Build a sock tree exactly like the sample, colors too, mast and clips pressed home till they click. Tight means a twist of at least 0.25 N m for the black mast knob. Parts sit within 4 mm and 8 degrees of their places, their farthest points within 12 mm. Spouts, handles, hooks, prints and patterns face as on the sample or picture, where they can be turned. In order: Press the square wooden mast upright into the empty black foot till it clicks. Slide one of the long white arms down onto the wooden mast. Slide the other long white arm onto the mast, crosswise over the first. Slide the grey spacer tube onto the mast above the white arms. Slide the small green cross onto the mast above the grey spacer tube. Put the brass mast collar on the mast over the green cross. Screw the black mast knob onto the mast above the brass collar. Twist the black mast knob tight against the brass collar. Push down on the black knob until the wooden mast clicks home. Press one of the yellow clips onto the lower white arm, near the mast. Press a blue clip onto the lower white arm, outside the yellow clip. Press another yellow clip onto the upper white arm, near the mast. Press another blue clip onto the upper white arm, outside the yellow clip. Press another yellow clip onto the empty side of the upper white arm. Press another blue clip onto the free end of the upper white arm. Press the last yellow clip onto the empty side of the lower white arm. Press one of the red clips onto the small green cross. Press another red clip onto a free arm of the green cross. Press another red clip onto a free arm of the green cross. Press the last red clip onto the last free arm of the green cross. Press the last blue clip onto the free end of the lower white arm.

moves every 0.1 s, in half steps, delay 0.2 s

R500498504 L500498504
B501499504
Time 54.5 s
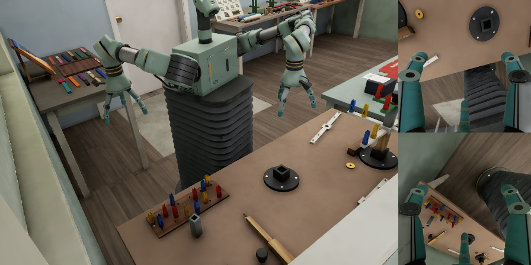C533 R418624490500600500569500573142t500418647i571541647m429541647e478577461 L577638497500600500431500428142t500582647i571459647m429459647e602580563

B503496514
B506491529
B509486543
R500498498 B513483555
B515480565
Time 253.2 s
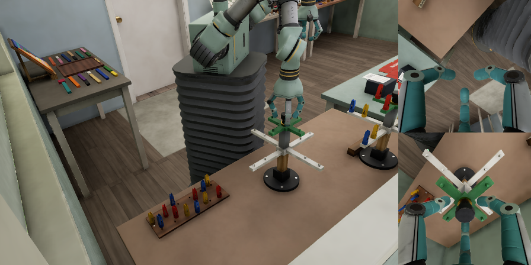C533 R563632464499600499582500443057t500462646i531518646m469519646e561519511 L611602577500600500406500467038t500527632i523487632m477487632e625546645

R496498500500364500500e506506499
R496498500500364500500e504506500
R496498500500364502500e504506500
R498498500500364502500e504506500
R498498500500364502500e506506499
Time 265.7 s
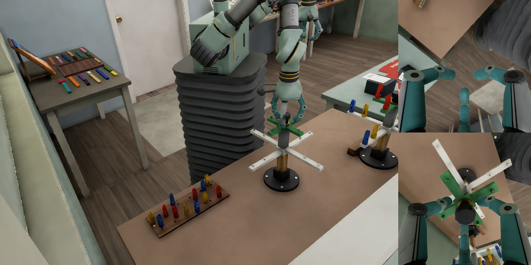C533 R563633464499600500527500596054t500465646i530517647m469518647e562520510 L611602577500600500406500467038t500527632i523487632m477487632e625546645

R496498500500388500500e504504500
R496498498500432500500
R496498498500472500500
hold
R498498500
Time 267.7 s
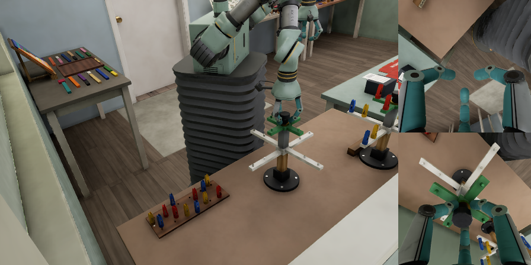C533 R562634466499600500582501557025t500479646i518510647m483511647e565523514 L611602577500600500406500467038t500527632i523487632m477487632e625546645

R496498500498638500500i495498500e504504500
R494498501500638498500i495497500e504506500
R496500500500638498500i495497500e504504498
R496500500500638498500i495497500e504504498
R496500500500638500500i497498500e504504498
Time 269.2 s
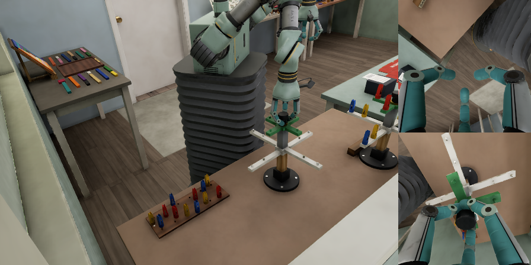C533 R562635466499600499473499404016t500488642i510492643m494522644e564523513 L611602576500600500406500467038t500527632i523487632m477487632e625546645

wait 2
Ri469499479m517467481
R496496502502496500500t500509495i481496488m513479489
R494496505502492500500t500502499i496500498m502496499
R494496505502484500500t500499500i501501500m499501500e506508503
R494496505502472500500t500498500i502501500m497501500
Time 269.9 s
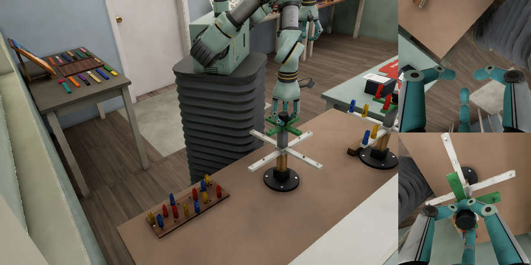C533 R562635466499600499473499404017t500487642i510491643m494522644e564523513 L611602576500600500406500467038t500527632i523487632m477487632e625546645

R496496502500450500500t500496500i502501499m496501500e508508503
R498496502500416500500t500493501i506506500m493500500e504504500
R498498500500388500500t500482503i520519502m483502501
R498498500502372502500t500484503i520524502m482499501e488490483
R498498498502366500500i512517502m487497501e490494485
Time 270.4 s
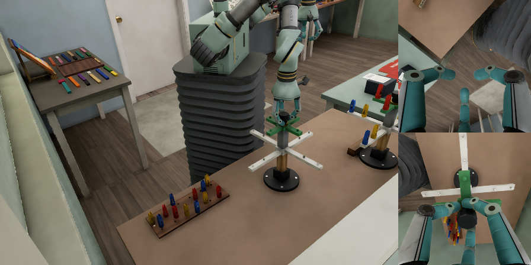C533 R562634466500600499508499400025t500481643i516496643m488524645e565523514 L611602577500600500406500467038t500527632i523487632m477487632e625546645

R498498498502364500500t500496501m492494501e500502496
R498498498500364500500t500498501i499503501e502504500
R498498500500364500500m498497501e504504500
R498498500500364500500m499498500e504504500
R496498500500364500500e506504499
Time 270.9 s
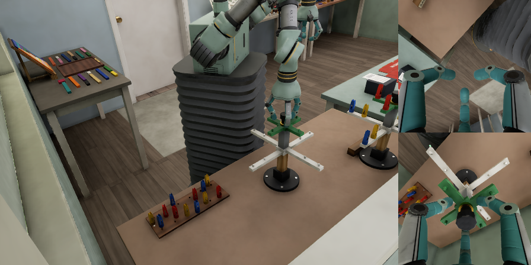C533 R562634466499600500588500452053t500466646i530517646m471519646e562521511 L611602577500600500406500467038t500527632i523487632m477487632e625546645

R496498500500364500500m500499500e504504500
R496498500500364500500e504504500
R498498500500364500500e504506500
R496498500502364502500e506506499
R498498500500364502500e506506499
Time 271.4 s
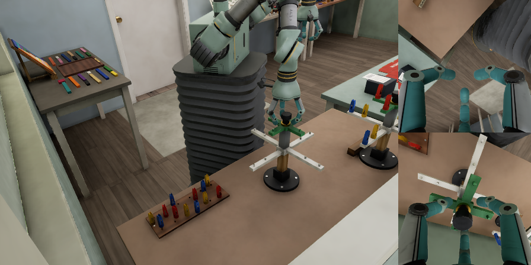C533 R562634466500600499587501549053t500466646i530517647m470517647e562521512 L611602577500600500406500467038t500527632i523487632m477487632e625546645

R496498500500364500500e506506499
R498500500500380500500e504506500
R496498500500422500500
hold
hold
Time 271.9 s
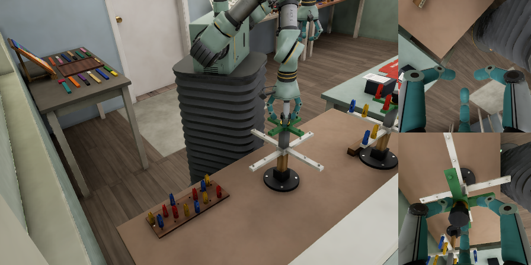C533 R562634466499600499505501600053t500466646i530517647m470517647e562521512 L611602577500600500406500467038t500527632i523487632m477487632e625546645

hold
hold
hold
hold
R498500498500504500500t500505500i496497500m504498500
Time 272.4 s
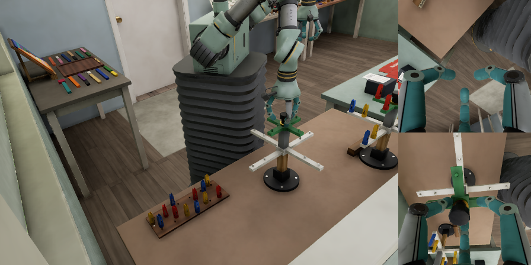C533 R562634466499600499501501600053t500466646i530517647m470517647e562521512 L611602577500600500406500467038t500527632i523487632m477487632e625546645

R498502496500510500500
R500502496500522500500t500505500i496497500m504497500
R500502496500538500500t500505500i495498500m504497500
R500500498500568498500t500505500i495498500m504498500e524522513
R498500498500596498500t500505500i495498500m504498500e517518508
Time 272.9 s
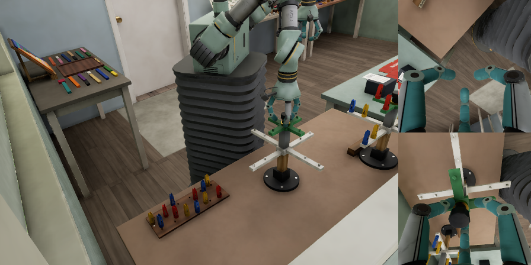C533 R562635466499600499509501600043t500471646i526514647m474515647e563522512 L611602577500600500406500467038t500527632i523487632m477487632e625546645

R496498500500616498500t500505500i496497500m504498500e510510503
R496498500500622500500t500505500i496497500m504498500e506506501
R496498500500624500500t500505500i496497500m504498500e504504500
R498498498500624500500t500505500i495498500m504498500e504504498
R498500498500626500500t500499500i495498500m504497500e504504498
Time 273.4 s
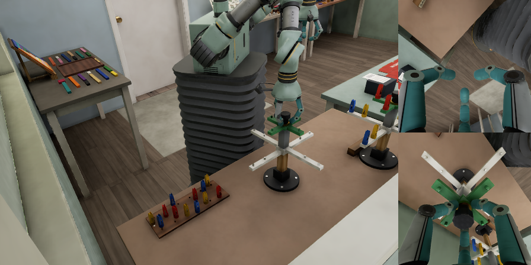C533 R562635466499600500574501567028t500479646i519511647m480512647e566524514 L611602577500600500406500467038t500527632i523487632m477487632e625546645

R498498498500626500500t500499500i498499500m499500500e504504500
R496500500500626500500t500506497i493496496m507495496e506506499
R496500500498624500500t500508497i495497497m506496497e504504500
R496500500498624498500e504504500
R496500500498626498500t500506498i496499499m505493498e504504498
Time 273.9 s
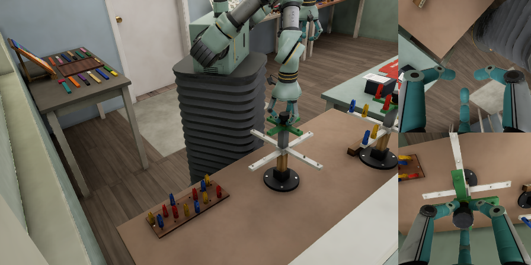C533 R562635466499600500598501481020t500481646i514507645m483511646e566524514 L611602577500600500406500467038t500527632i523487632m477487632e625546645

R496500500500626498500t500507498i495500499m505489497e504506498
R496502500500626500500i493500498m505487496e506506497
R496502500500626500500t500508497i490500496m505487496e506508497
R496502500500618500500t500508496i487500495m505485495e506508497
R496502500500584500500t500510495i487501495m506483494
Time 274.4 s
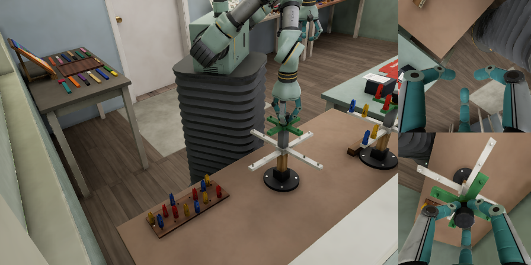C533 R562634466500600499536499407019t500483646i516504645m486514646e566524514 L611602577500600500406500467038t500527632i523487632m477487632e625546645

Rt500510495i488499495m507481492
R496502502502516500500t500511495i486499494m509482492
Ri484499493
Rt500512494i483499492m511483491
R498498500500500500500t500513493i481499491m512482490
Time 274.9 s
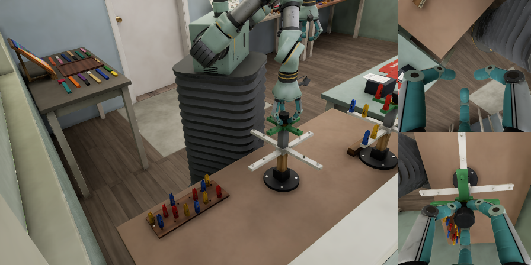C533 R562634466499600499499499400018t500484646i515505645m485511646e566525515 L611602577500600500406500467038t500527632i523487632m477487632e625546645

Rt500514493i480499491m513481489
Ri479499490m514480488
R496498500t500515492i478498489m515480487
Rt500513493i480497490m515482489
R496500500502498500500t500506498i492499497m506493497
R494502503502494500500t500499500i501500500m499500500
R496502502502482500500t500498500i502501500m498501500
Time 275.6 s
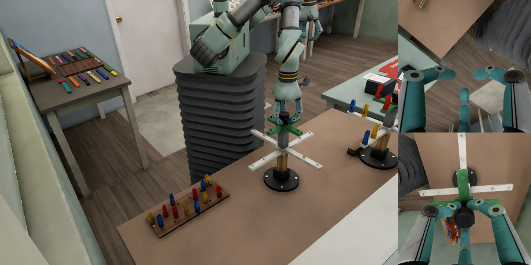C533 R562634465499600498500498400017t500484645i515505645m484511646e566525515 L611602577500600500406500467038t500527632i523487632m477487632e625546645

R496502502502466500500t500497500i503502500m497501500
R496502500502434500500t500496500i503502500m496501500
R496500500502402500500t500489501i510508501m489505501e481486474
R498500498502378500500t500485501i515512501m484507501e490492483
R498498498500368500500m488506501e499500494
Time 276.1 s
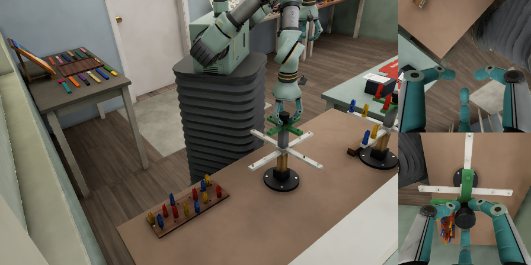C533 R562635466499600499518499402024t500481646i518507645m482512646e565523513 L611602577500600500406500467038t500527632i523487632m477487632e625546645

R498498498500364500500i506505500m496502500e504504498
R498498500500364500500i501501500m501499500e504504500
R498498500500364502500t500499500e504504500
R498498500500364502500e504504500
R496498500500364500500e504504500
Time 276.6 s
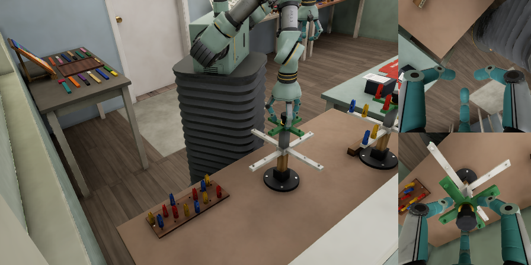C533 R562635466500600500594500467054t500466647i531517646m470518647e563522511 L611602577500600500406500467038t500527632i523487632m477487632e625546645

R496498500502364500500e504504500
R496498500502364500500e504506500
R498498500500364500500e504506500
R498498500500364500500e504504502
R498498500500364500500e506504501
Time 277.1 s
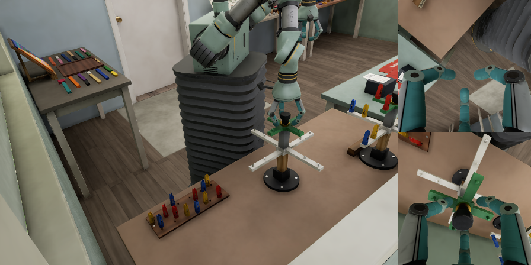C533 R562635466499600500584501554053t500466647i530517646m470517647e563521511 L611602577500600500406500467038t500527632i523487632m477487632e625546645

R496498500500364500500e506506499
R496498500500366500500e506506499
R496498500500400500500
R498498500500444500500
hold
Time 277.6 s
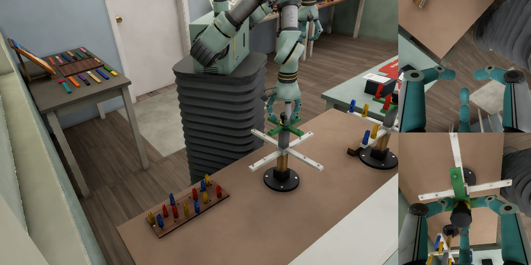C533 R562635466500600500490500599053t500466647i530517646m470517647e563521511 L611602577500600500406500467038t500527632i523487632m477487632e625546645

R498498498500496500500
hold
hold
R496498500500504500500t500503500i498499500m502499500
R498498500500510500500t500505500i496498500m505497500
R498498500500524500500t500505500
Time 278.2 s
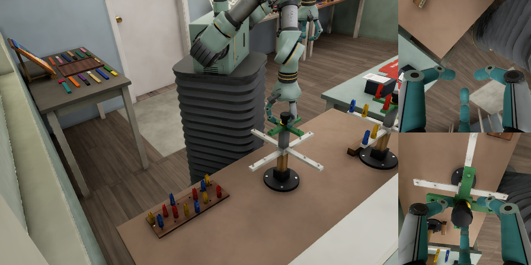C533 R562635466499600500475500597053t500466647i530517646m470517647e562521510 L611602577500600500406500467038t500527632i523487632m477487632e625546645

R498496498500540500500t500505500i496498500m505497500
R498496498500570500500t500505500i496498500m505497500e524524519
R498498500500600500500t500505500i496498500m505497500e517518512
R498498500500620498500t500505500i496498500m505497500e509510505
R496498500498628498500t500505500i496498500m505497500e506506501
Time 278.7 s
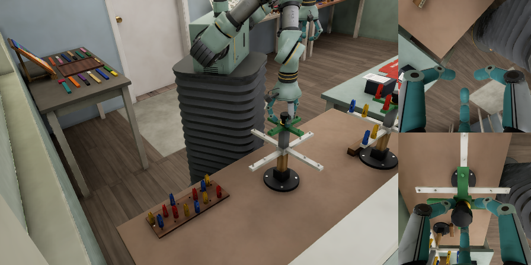C533 R562635466499600500504500600038t500474647i525514646m477513647e565524513 L611602577500600500406500467038t500527632i523487632m477487632e625546645

R496498498498630500500t500505500i496498500m505497500e502502498
R496500500500630500500t500505500i496498500m505497500e504504498
R498500500500630500500t500505500i496498500m505497500e504506498
R498500500500630498500t500499500i496498501m500500499e504506500
R496500500500632500500t500499499i496498500e504504498
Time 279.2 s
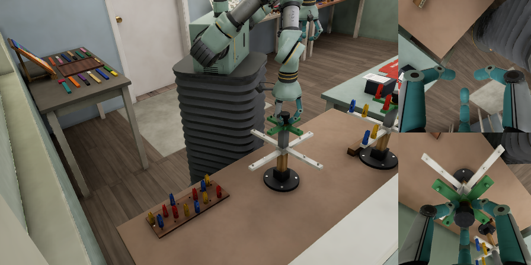C533 R562635466499600499578501563025t500480647i520512646m483510647e565524514 L611602577500600500406500467038t500527632i523487632m477487632e625546645

R496500502500632498500t500500499i496497500e504506498
R496500500500632500500t500506498i495497497m506496497e506506499
R498500500500630500500t500507498i494497497m509494497e504504498
R496500498500630500500e504504498
R496500500500630498500t500507497m507490496e504504500
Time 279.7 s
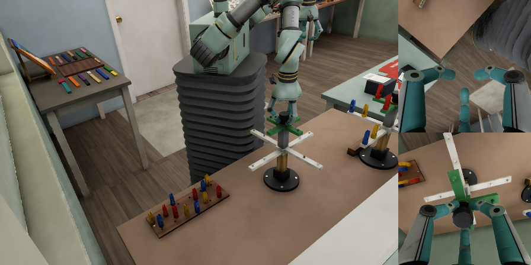C533 R562635466499600500596500471021t500480646i515508646m484511646e566524514 L611602577500600500406500467038t500527632i523487632m477487632e625546645

R496500500498632500500t500508497i493500498m506487495e504504498
R496502502500632500500i490501496m505486495e504504498
R498502500500632500500t500509497i488502496m506485495e506506497
R496502500500624500500t500510495i487501495m506484494e508508499
R496500500500588500500t500511495i487500495m506481493
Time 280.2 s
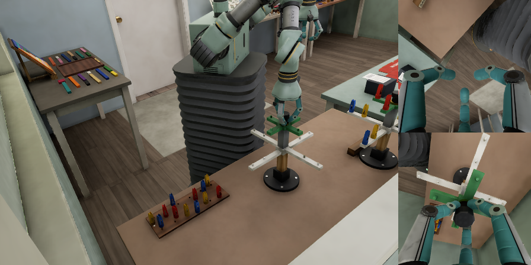C533 R562634466499600499531500405019t500482646i516505645m488513646e565524514 L611602577500600500406500467038t500527632i523487632m477487632e625546645

R496500502500548500500t500511495m507477492
R496498500500490500500t500513494i487499494m506476491
Rt500514494i485496493m509481491
Rt500514493i484495492m511481490
Rt500515493i484493492m513482489
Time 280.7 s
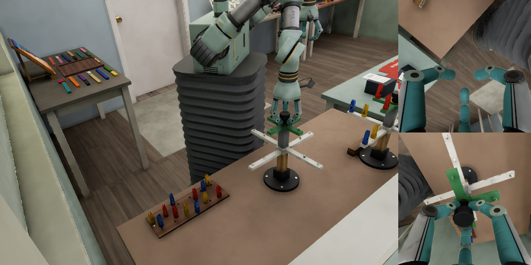C533 R562634465499600499480499402018t500482646i514509645m487510646e566524514 L611602577500600500406500467038t500527632i523487632m477487632e625546645

Rt500516492i484492491m515481488
Rt500513494i487494493m512486491
R498500502502498500500t500504498i496498498m504495497
R498500500502492500500t500499500i501500500m499500500
R498500500502478500500t500498500i502501500m498501500e504506498
R496498500500460500500t500497500i503502500m497501500e502504498
